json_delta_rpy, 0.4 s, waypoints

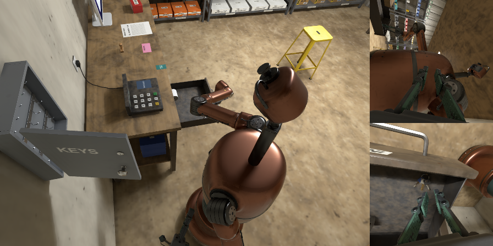R 445 -511 79, 12 32 -94, -94 34 0, 20. L 146 299 391, 12 -93 36, -14 34 93, 22. Camera 103 526 1528, 26 -49 -84, -85 -53 5

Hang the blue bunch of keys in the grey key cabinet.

{"right": {"position": {"x": 14.7, "y": 22.3, "z": -54.9}, "rotation": {"roll": -0.1, "pitch": 0.0, "yaw": -0.4}}, "left": {"position": {"x": 0.5, "y": 0.0, "z": -0.5}}}
